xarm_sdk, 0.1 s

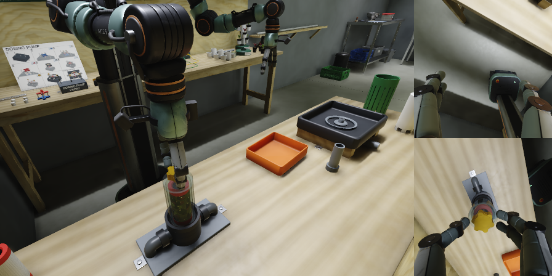R 578 -455 192, 0 0 -100, -76 66 0, 46, tips 0 -32 145, 12 31 147, -12 31 146. L 517 334 204, 0 0 -100, 0 -100 0, 126, tips 0 75 145, 12 -74 147, -12 -74 147. Base. Camera 795 -697 455, -44 73 -52, 86 50 -3
right.set_servo_cartesian([578.4, -454.7, 191.6, 180.0, -0.2, -130.9])
right.set_gripper_position(312)
right.move_thumb(0.0, -32.3, 145.2)
right.move_index(11.5, 31.1, 146.5)
right.move_middle(-11.5, 31.1, 146.5)
left.set_servo_cartesian([516.6, 333.6, 204.5, 180.0, 0.1, 0.0])
left.set_gripper_position(850)
left.move_thumb(0.0, 75.1, 145.4)
left.move_index(11.5, -74.1, 146.5)
left.move_middle(-11.5, -74.1, 146.5)
base.move(0.0, 0.0, 0.0)

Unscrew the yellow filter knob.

right.set_servo_cartesian([578.4, -454.6, 191.6, 179.9, -0.2, -158.9])
right.set_gripper_position(313)
right.move_thumb(0.0, -32.4, 145.2)
right.move_index(11.5, 31.3, 146.4)
right.move_middle(-11.5, 31.1, 146.4)
left.set_servo_cartesian([516.7, 333.5, 204.5, 180.0, 0.1, 0.0])
base.move(0.2, -0.2, 0.0)
